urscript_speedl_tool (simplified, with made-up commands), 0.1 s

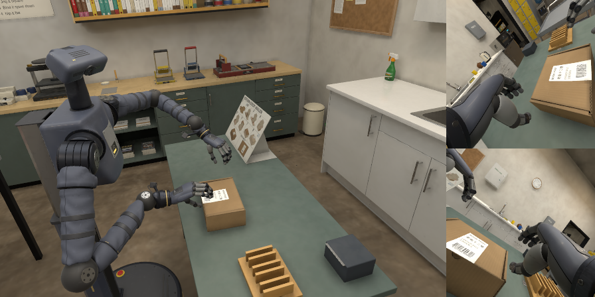R -118 702 911, 70 68 20, 66 -73 19, 54, tips 15 13 125, 21 81 126, 4 82 125, -13 80 122, -27 82 110. L -57 703 1190, 22 96 -17, -77 28 58, 49, tips 15 -15 124, 21 -79 126, 4 -79 126, -13 -79 122, -27 -81 110. Base. Camera 1664, -3 47 88, 100 6 0

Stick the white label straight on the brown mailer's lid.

right: speedl(in_tool([0.144, -0.032, 0.004, -0.12, -0.05, 0.12]), a=5)
right: rq_move(134)
right: set_thumb([0.001, 0.014, 0.000])
right: set_index([0.000, -0.011, 0.000])
right: set_middle([0.000, 0.000, 0.000])
right: set_ring([0.000, -0.024, 0.000])
right: set_little([0.000, -0.030, 0.010])
left: speedl(in_tool([0.056, -0.003, 0.036, 0.03, 0.08, 0.18]), a=5)
left: rq_move(145)
left: set_thumb([0.008, -0.082, -0.010])
left: set_index([0.000, 0.030, -0.010])
left: set_middle([0.000, 0.011, -0.010])
left: set_ring([0.000, 0.013, 0.000])
left: set_little([0.007, 0.034, -0.004])
set_base([0.000, 0.000, 0.00])
